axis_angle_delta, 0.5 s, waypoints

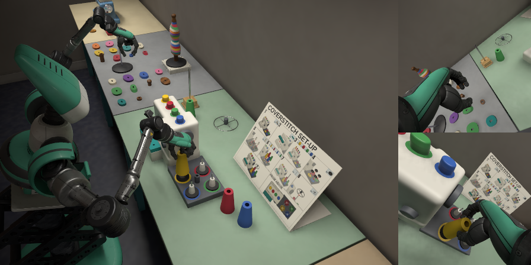R 540 -237 155, 1 0 -100, 100 1 1, 30, tips 15 23 124, 23 68 125, 6 69 125, -10 43 56, -22 42 51. L 518 383 316, -1 0 -100, -100 0 1, 29, tips 15 -25 124, 23 -68 125, 7 -68 125, -10 -40 66, -21 -39 60. Base. Camera 231 -1095 1008, 32 71 -63, 91 -41 0

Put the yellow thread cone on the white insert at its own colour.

right position: 0.0 0.1 -3.2; rotation: 0.65 -0.34 0.69 0.2; gripper: 1.5; thumb: 0.1 1.7 -0.4; index: -0.1 -0.8 -0.2; middle: 0.0 -0.8 -0.2; ring: 0.0 0.0 0.0; little: 0.0 0.0 0.0
left position: 0.0 0.0 0.0; thumb: 0.0 0.0 0.0; index: 0.0 0.0 0.0; middle: 0.0 0.1 0.0; ring: 0.0 0.1 0.0; little: 0.0 0.0 0.0
base: 0.0 0.0 0.0
